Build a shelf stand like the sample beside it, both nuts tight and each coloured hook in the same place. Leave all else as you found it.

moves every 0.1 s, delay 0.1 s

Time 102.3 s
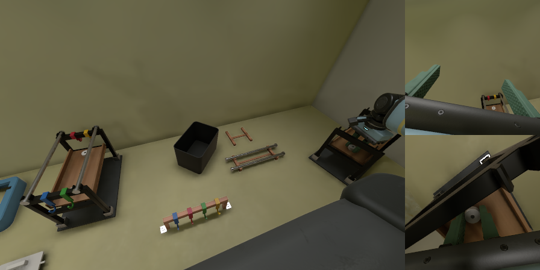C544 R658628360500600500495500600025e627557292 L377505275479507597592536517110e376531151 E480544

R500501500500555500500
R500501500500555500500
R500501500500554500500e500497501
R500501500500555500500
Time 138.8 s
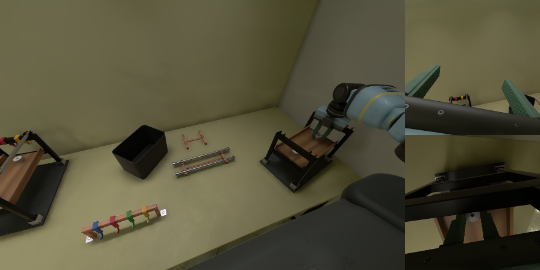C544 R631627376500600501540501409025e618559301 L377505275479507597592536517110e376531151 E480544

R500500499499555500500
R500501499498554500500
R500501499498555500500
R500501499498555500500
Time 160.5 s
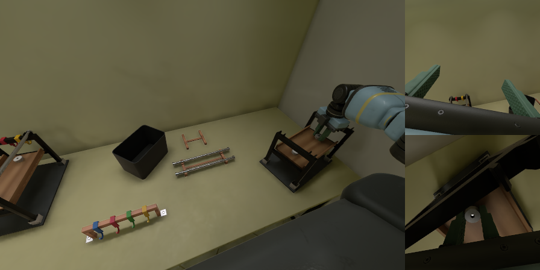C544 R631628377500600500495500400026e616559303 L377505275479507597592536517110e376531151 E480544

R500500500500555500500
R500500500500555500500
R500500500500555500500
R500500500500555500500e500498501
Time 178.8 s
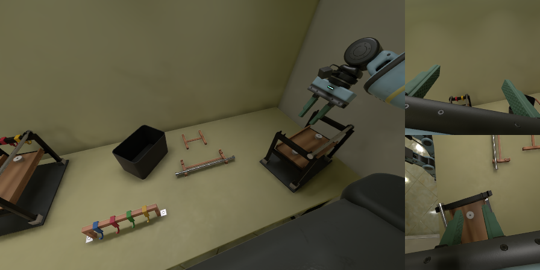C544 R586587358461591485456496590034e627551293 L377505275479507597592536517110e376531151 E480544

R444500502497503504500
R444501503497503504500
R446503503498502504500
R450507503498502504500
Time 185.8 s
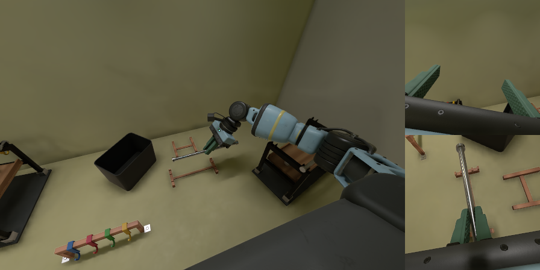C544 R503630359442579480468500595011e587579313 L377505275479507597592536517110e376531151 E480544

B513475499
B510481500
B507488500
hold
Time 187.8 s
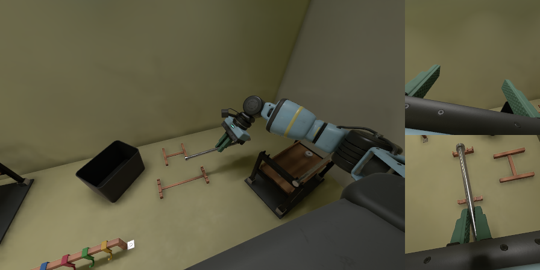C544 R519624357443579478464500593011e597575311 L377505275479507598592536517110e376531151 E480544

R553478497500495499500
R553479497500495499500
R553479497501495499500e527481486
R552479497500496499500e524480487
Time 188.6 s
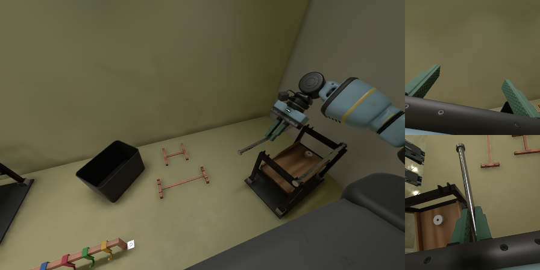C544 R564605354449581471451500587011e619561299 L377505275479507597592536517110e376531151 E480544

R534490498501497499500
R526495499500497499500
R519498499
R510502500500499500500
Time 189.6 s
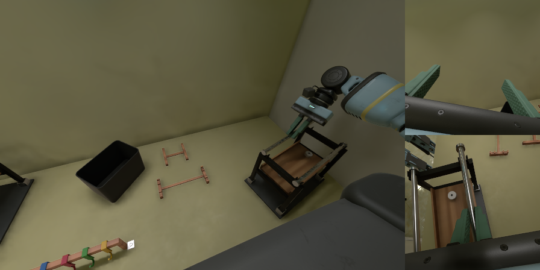C544 R580602353451582470447500585011e624558295 L377505275479507597592536517110e376531151 E480544

R499504500
R500505500501500499500
R500505500
R500505500500500500500
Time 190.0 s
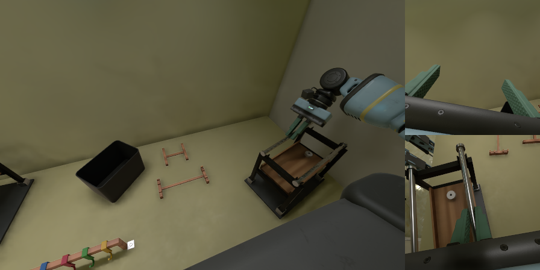C544 R580604353452582470447500585011e624558295 L377505275479507597592536517110e376531151 E480544

R500505500
R500505500
R501504501
R503502502
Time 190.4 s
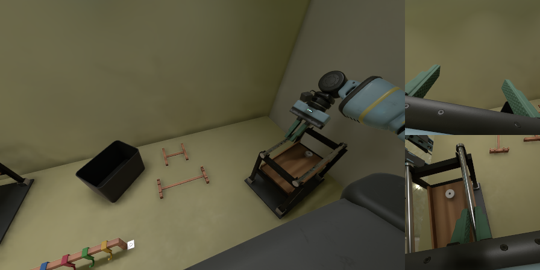C544 R580606353452582470447500585011e624559295 L377505275479507597592536517110e376531151 E480544

R503500502
R503500502
R503502502499500501500
R502503502499500502500
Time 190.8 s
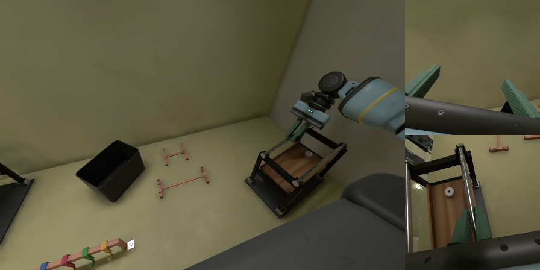C544 R581607354451582470447500585011e623560296 L377505275479507597592536517110e376531151 E480544

R502504501499500502500
R502505501499501502500
R502505501
R501506501500500500500
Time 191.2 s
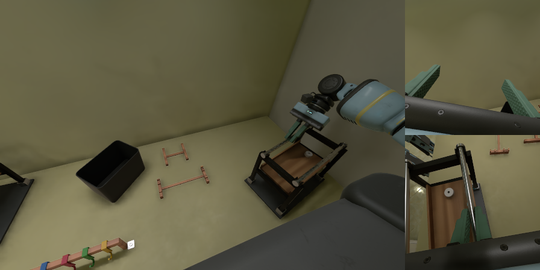C544 R581609354448579468447499585011e623561296 L377505275479507597592536517110e376531151 E480544

R501506501
R500500500500500500500
R501500501500500499500
hold
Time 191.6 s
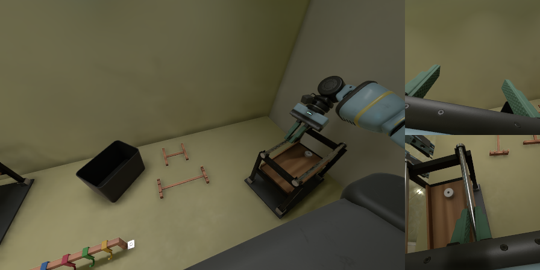C544 R581609354447579468447499585011e622561296 L377505275479507597592536517110e376531151 E480544

hold
hold
hold
R501501501500500499523
hold
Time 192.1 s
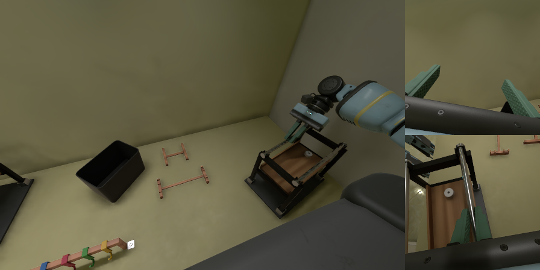C544 R581609354447579467447500585011e622561296 L377505275479507597592536517110e376531151 E480544

R501500500
R501500500501500500500
hold
R501498500
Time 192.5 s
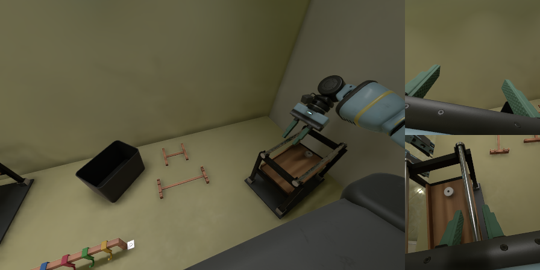C544 R581609354448579468447499585034e622561296 L377505275479507597592536517110e376531151 E480544

R502496501
R505491503
R507485505
R509477506501501500500
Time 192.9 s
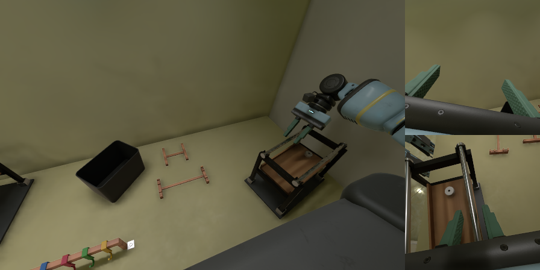C544 R583607355448579468447499585034e622560296 L377505275479507597592536517110e376531151 E480544

R509470507502502500500
R508468506503502500500
R506471505503502501500
R504478503
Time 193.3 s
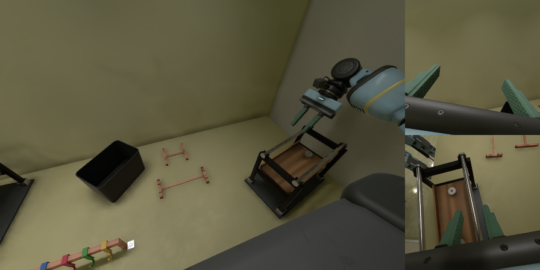C544 R586595358447580471449497586034e622557297 L377505275479507597592536517110e376531151 E480544

R503486502501501500500
R501493501
hold
hold
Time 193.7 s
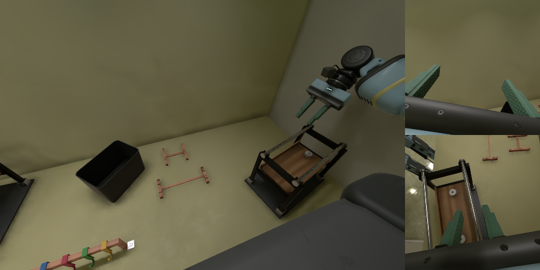C544 R588588358446580474450495587034e623555297 L377505275479507597592536517110e376531151 E480544

hold
B499501500
B497504500
B494509500
B492513500
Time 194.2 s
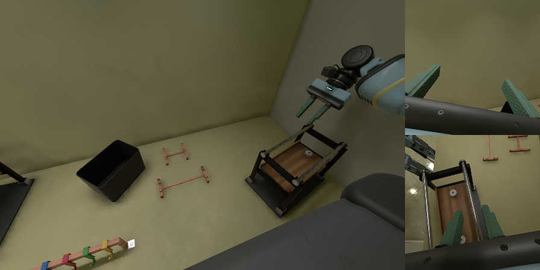C544 R587588358446580474450495587034e623555297 L377505275479507597592536517110e376531151 E480544

B489517500
B487520500
B485524499
B483527499
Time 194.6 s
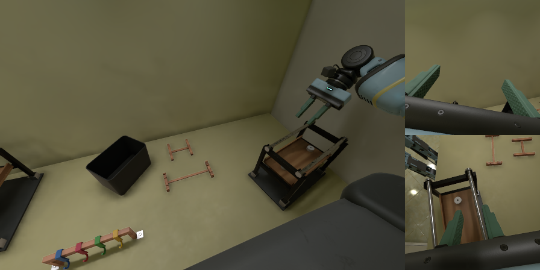C544 R587588358446580474450495587034e624555298 L377505275479507597592536517110e376531152 E480544

B481529500
B479531500
B478534500
B477535499
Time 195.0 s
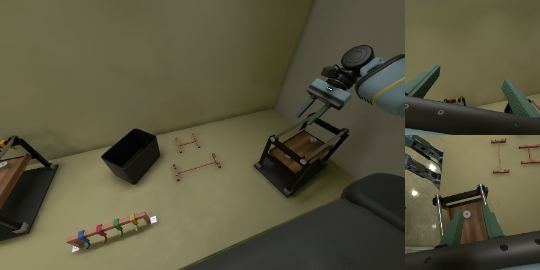C544 R587588358446580474450495587034e624555299 L377505275479507597592536517110e377531153 E480544

B476536499
B476537500
B476538500
B476538499
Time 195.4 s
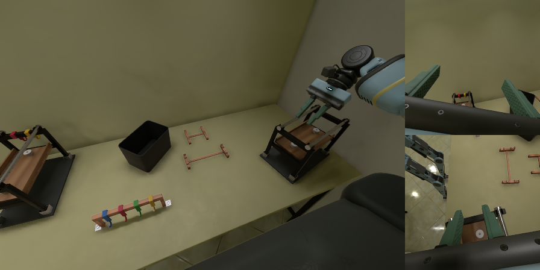C544 R587588358446580474450495587034e624555299 L377505275479507597592536517110e377531153 E480544

B476537499
B477535500
B478534500
B479532500
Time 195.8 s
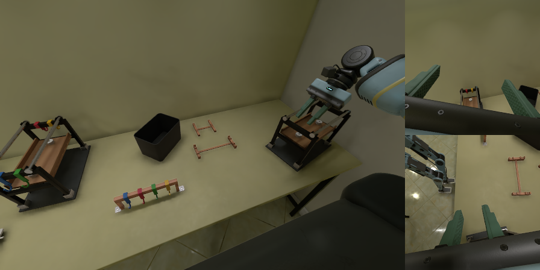C544 R588588358446580474450495587034e624555299 L377505275479507597592536517110e377531153 E480544

B481530500
B483527499
B484524499
B486521500
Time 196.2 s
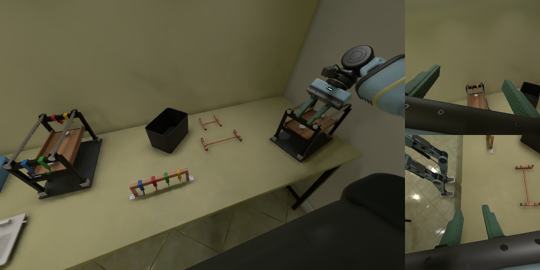C544 R588588358446580474450495587034e624555298 L377505275479507597592536517110e377531152 E480544

B489517500
B491513500
B494510500
B497506500
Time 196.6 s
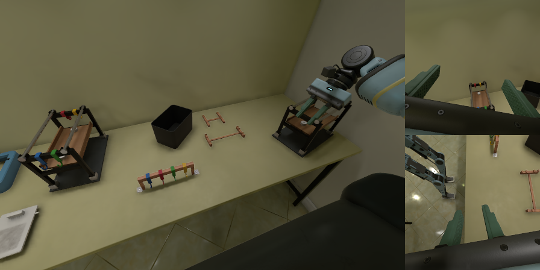C544 R588588358446580474450495587034e623555297 L377505275479507597592536517110e376531152 E480544

hold
hold
hold
hold
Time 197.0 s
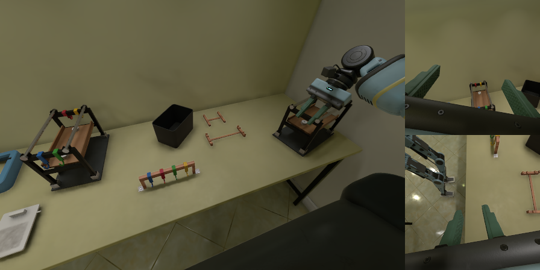C544 R588588358446580474450495587034e623555297 L377505275479507597592536517110e376531151 E480544

hold
hold
hold
R495502500500500500512
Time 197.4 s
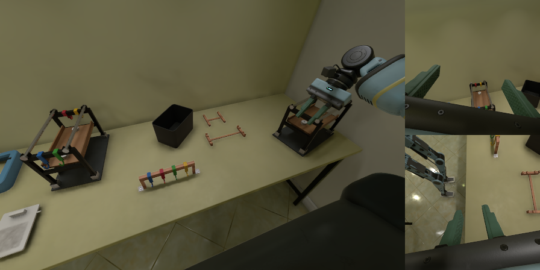C544 R588588358446580474450495587034e623555297 L377505275479507597592536517110e376531151 E480544

R489504498
R479507497500501500500
R470510496500502500500
R459514494499502500500
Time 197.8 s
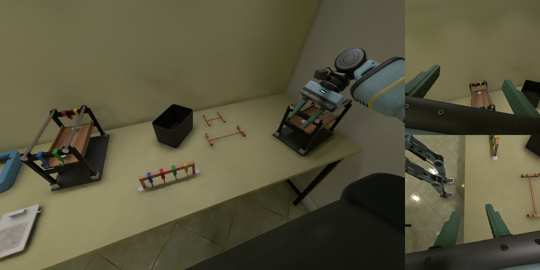C544 R579591357446580475451495587046e623557296 L377505275479507597592536517110e376531151 E480544

R451516493499502500500
R446518493500502499500
R444519493500502499500
R443519492499503500500
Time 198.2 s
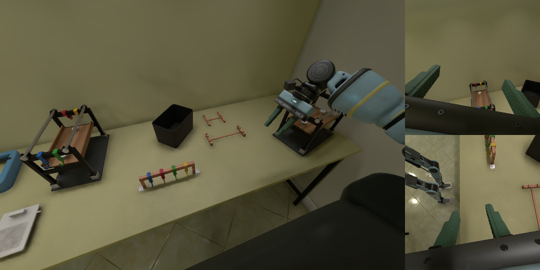C544 R559598355446581476454496588046e621560298 L377505275479507597592536517110e376531151 E480544

R443519492499503500500e483512512
R444518493500502500500e480511514
R444518493500502500500
R443519493500503500500
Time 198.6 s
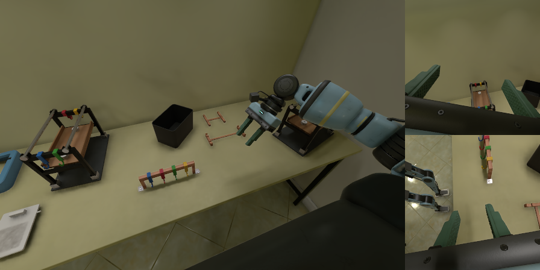C544 R533606352446581476457497590046e612566304 L377505275479507597592536517110e376531151 E480544

R444519493500503500500
R444518492500502500500
R445518493500502500500
R447517493500503500500
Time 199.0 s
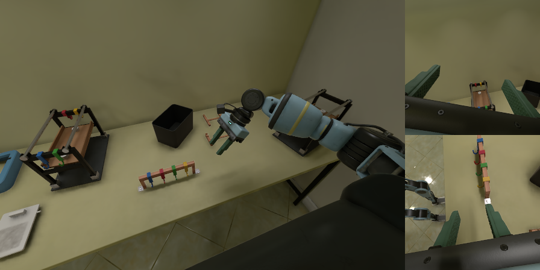C544 R508615349445581478460498592046e599573310 L377505275479507597592536517110e376531151 E480544

R448518493499503500500e463510510
R450517494
R451516494500502500500
R453516494500503499500
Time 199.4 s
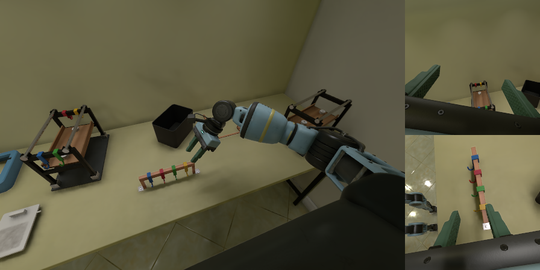C544 R485623346445581479463499593046e582579315 L377505275479507597592536517110e376531151 E480544

R456514494
R463512495500502500500
R471510496
R481507498
